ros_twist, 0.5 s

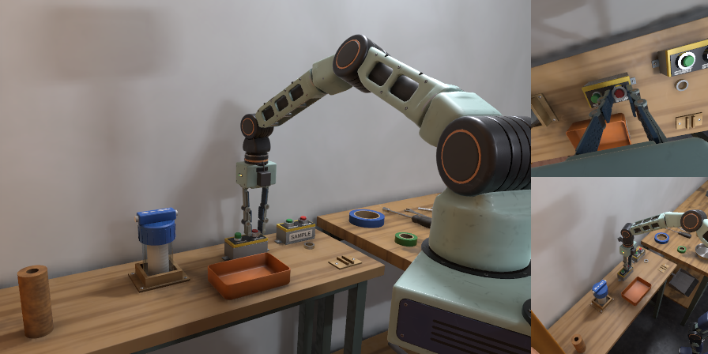R 609 -276 80, 0 0 -100, -41 -91 0, 31. Camera -29 647 505, 53 -81 -24, -83 -56 3

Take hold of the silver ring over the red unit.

twist: {linear: {x: 0.000, y: 0.000, z: -0.001}, angular: {x: 0.01, y: -0.01, z: -1.71}}
gripper: {position: 0.021}
